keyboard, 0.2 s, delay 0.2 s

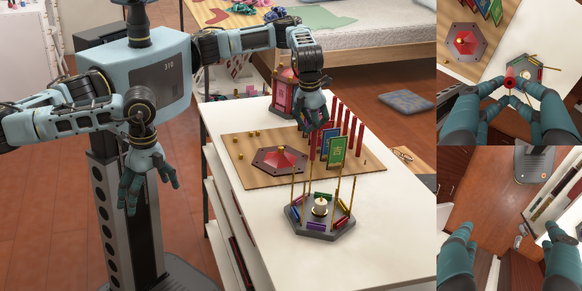R -167 665 902, 0 100 0, 68 0 74, 112, tips 19 -66 131, 19 66 131, -19 66 131, -19 -66 131. L 260 693 1260, 12 99 11, 67 0 -74, 11, tips 18 14 130, 19 -13 130, -19 -5 130, -19 5 130. Base. Camera 979, -1 51 86, 100 1 0

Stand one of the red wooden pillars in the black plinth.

L> d1 f40 x11
